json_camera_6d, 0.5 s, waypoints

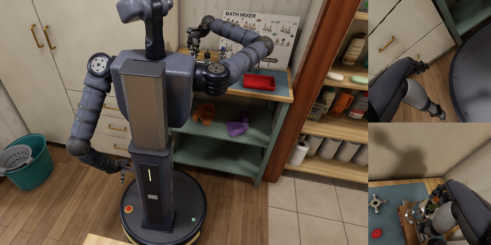R 51 -414 1461, -2 73 68, -52 -59 62, 42, tips 15 8 124, 15 85 126, 6 44 74, -10 40 66, -21 39 59. L -351 304 1519, -1 73 68, -16 67 -72, 96, tips 15 12 123, 21 -106 124, 4 -106 125, -13 -107 122, -28 -104 102. Base. Camera 1673, 1 -73 -68
{"right": {"position": [0.051, -0.414, 1.461], "rotation": [-0.851, 0.346, -0.395, -0.525, -0.588, 0.615], "gripper": 0.042, "thumb": [0.015, 0.008, 0.124], "index": [0.015, 0.085, 0.126], "middle": [0.006, 0.044, 0.074], "ring": [-0.010, 0.040, 0.066], "little": [-0.021, 0.039, 0.059]}, "left": {"position": [-0.351, 0.304, 1.519], "rotation": [0.988, 0.116, -0.105, -0.156, 0.673, -0.723], "gripper": 0.096, "thumb": [0.015, 0.012, 0.123], "index": [0.021, -0.106, 0.124], "middle": [0.004, -0.106, 0.125], "ring": [-0.013, -0.107, 0.122], "little": [-0.028, -0.104, 0.102]}, "base": [0.000, 0.000, 0.000]}

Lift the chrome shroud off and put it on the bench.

{"right": {"position": [0.050, -0.413, 1.461], "rotation": [-0.851, 0.354, -0.388, -0.525, -0.588, 0.616], "gripper": 0.028, "thumb": [0.015, 0.016, 0.124], "index": [0.015, 0.075, 0.126], "middle": [0.006, 0.044, 0.074], "ring": [-0.010, 0.041, 0.065], "little": [-0.022, 0.040, 0.058]}, "left": {"position": [-0.351, 0.304, 1.519], "rotation": [0.988, 0.116, -0.105, -0.156, 0.674, -0.722], "gripper": 0.096, "thumb": [0.015, 0.012, 0.123], "index": [0.021, -0.106, 0.124], "middle": [0.004, -0.106, 0.125], "ring": [-0.013, -0.107, 0.122], "little": [-0.028, -0.104, 0.102]}, "base": [0.000, 0.000, 0.001]}
